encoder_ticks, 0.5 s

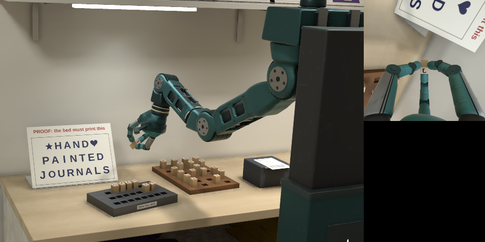R joints -11 52 64 12 -111 9, 712 162 123, 66 22 -71, 74 -5 67, 17, tips 0 -17 152, 15 8 152, -14 8 152. Torso joints 623. Base. Camera -1148 892 649, 88 -42 -22, -42 -90 5
1918,2638,2773,2180,787,2156,17,0,-17,152,15,8,152,-14,8,152,623,0,0,2048

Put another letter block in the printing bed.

1950,2536,2973,2615,789,2831,2,0,-11,150,8,4,149,-8,4,149,623,0,0,2048
